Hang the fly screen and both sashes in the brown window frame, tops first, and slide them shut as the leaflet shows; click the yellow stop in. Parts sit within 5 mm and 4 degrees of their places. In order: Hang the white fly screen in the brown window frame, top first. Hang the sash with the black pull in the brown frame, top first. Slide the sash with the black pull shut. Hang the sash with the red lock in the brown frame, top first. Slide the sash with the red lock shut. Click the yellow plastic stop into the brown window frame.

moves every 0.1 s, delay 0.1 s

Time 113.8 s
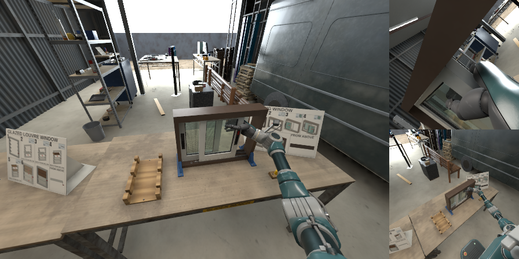C535 R542590387403489480482485597000t515540624i521553625m504551624r487550622l472548609e581608292 E492535

R500504498
R499504499
R498504498
R498502498
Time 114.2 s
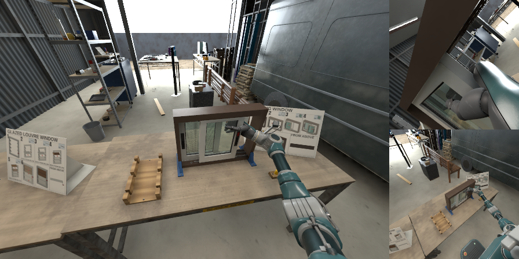C535 R542592387403489480482485597000t515540624i521553625m504551624r487550622l472548609e582608291 E492535

hold
hold
Rt503522490i500496497m500502500r499509502l499507500
Rt501484500i499508500m500509500r500510501l498509501
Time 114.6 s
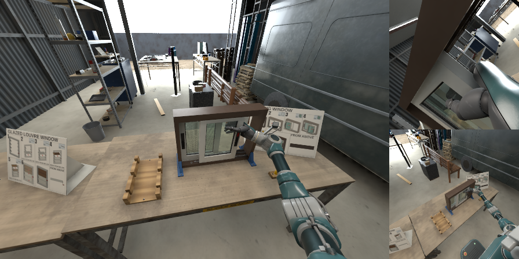C535 R542593387403489480482485597000t515540624i521553625m504551624r487550622l473548609e582609292 E492535

Rt505467502i499510501m500511501r500514503l495515503
Rt511454501i499519503m499518506r500519504l497516503
R498501498500500500500t506460499i500519503m500518506r500519503l498516501
Rt499469494i501519502m501519504r500519502l499517500
